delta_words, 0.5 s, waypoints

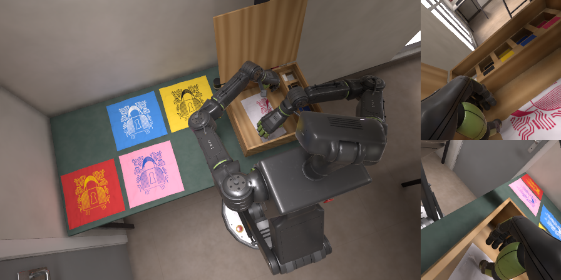R 228 1113 413, 1 100 1, -82 1 -57, 28, tips 15 25 125, 21 68 125, 4 69 125, -13 69 122, -28 71 110. L 237 1113 626, 0 100 0, -94 0 -33, 24, tips 15 -27 124, 21 -66 126, 4 -66 126, -13 -67 122, -27 -69 109. Base. Camera 1194, -3 95 32, 100 3 0

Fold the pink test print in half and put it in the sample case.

R left 20 up 86 away 42 cw 14 tipright 1 close 1t500499499i500500500m500500500r500500500l500499499 L left 70 up 83 near 33 tipaway 0 open 1t500500501i500500500m500500500r500500500l500500500 B500500500
